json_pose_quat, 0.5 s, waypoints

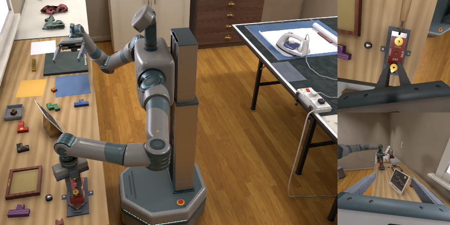R 489 -197 1082, 23 95 -23, 96 -26 -11, 128. L 458 580 868, 0 0 -100, -94 -35 0, 24. Base. Camera 281 1664 2016, -15 -80 -58, -98 18 1
{"right": {"position": [0.489, -0.197, 1.082], "rotation": [0.413, -0.642, -0.448, -0.465], "gripper": 0.128}, "left": {"position": [0.458, 0.580, 0.868], "rotation": [0.000, 0.821, -0.571, 0.001], "gripper": 0.024}, "base": [0.000, 0.000, 0.000]}

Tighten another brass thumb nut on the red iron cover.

{"left": {"position": [0.458, 0.581, 0.868], "rotation": [0.002, 0.315, -0.949, 0.001], "gripper": 0.015}, "base": [0.000, -0.001, 0.000]}
